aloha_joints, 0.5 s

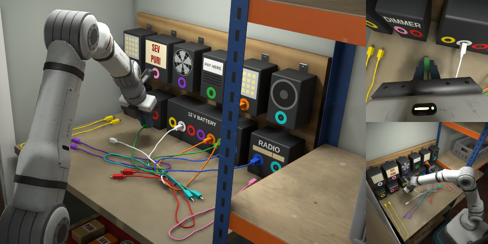R joints -32 26 99 -16 27 26, 618 312 59, 47 15 -87, 31 -95 1, 15. Torso joints 341. Camera -288 -744 667, 65 64 -40, 71 -70 4
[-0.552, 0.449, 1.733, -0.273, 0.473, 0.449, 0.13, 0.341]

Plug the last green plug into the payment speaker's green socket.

[-0.514, 0.368, 1.736, -0.230, 0.536, 0.393, 0.00, 0.341]
